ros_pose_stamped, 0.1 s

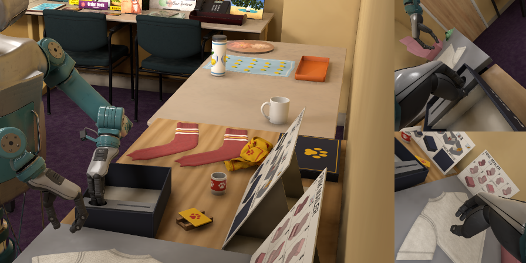R 499 -248 162, 0 0 -100, 94 34 0, 24, tips 15 28 124, 21 66 125, 4 66 125. L 415 15 76, 9 -6 -99, -27 96 -8, 2, tips 15 -39 125, 21 -56 126, 4 -56 126. Base. Camera 1230 -1196 865, -37 85 -38, 91 41 2
right_pose: {position: {x: 0.4994, y: -0.2485, z: 0.1622}, orientation: {x: -0.575, y: -0.818, z: -0.001, w: 0.000}}
right_gripper: {position: 0.0237}
right_thumb: {thumb_x: 0.0152, thumb_y: 0.0277, thumb_z: 0.1243}
right_index: {index_x: 0.0213, index_y: 0.0664, index_z: 0.1251}
right_middle: {middle_x: 0.0043, middle_y: 0.0664, middle_z: 0.1255}
left_pose: {position: {x: 0.4146, y: 0.0146, z: 0.0761}, orientation: {x: -0.136, y: 0.989, z: -0.035, w: 0.038}}
left_gripper: {position: 0.0018}
left_thumb: {thumb_x: 0.0151, thumb_y: -0.0392, thumb_z: 0.1248}
left_index: {index_x: 0.0214, index_y: -0.0563, index_z: 0.1256}
left_middle: {middle_x: 0.0037, middle_y: -0.0557, middle_z: 0.1261}
base: {forward: 0.0000, left: 0.0000, turn_left: 0.000}

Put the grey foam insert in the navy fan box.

right_pose: {position: {x: 0.4996, y: -0.2486, z: 0.1621}, orientation: {x: -0.575, y: -0.818, z: 0.000, w: -0.001}}
right_gripper: {position: 0.0239}
right_thumb: {thumb_x: 0.0154, thumb_y: 0.0271, thumb_z: 0.1246}
right_index: {index_x: 0.0213, index_y: 0.0659, index_z: 0.1252}
right_middle: {middle_x: 0.0044, middle_y: 0.0661, middle_z: 0.1251}
left_pose: {position: {x: 0.4144, y: 0.0145, z: 0.0752}, orientation: {x: -0.136, y: 0.989, z: -0.036, w: 0.038}}
left_gripper: {position: 0.0037}
left_thumb: {thumb_x: 0.0151, thumb_y: -0.0384, thumb_z: 0.1248}
left_index: {index_x: 0.0214, index_y: -0.0578, index_z: 0.1250}
left_middle: {middle_x: 0.0036, middle_y: -0.0567, middle_z: 0.1256}
base: {forward: 0.0000, left: 0.0001, turn_left: 0.000}
